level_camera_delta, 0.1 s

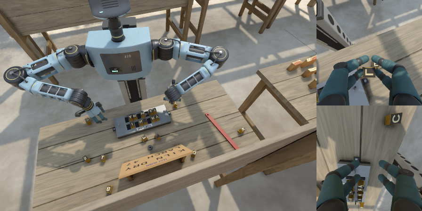R -349 816 459, 17 98 10, -43 -1 90, 41, tips 19 -29 131, 19 29 131, -19 29 131, -19 -29 131. L 79 813 597, 6 83 55, 99 -1 -10, 4, tips 19 12 128, 19 -8 127, -19 -20 130, -19 20 131. Base. Camera 1791, -1 84 55, 100 1 0

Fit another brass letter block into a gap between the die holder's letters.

R419514519514494472500t500500500i500500500m500500500r500500500 L422500449500547501499t500500500i500500500m500511497r500488496 B500500500
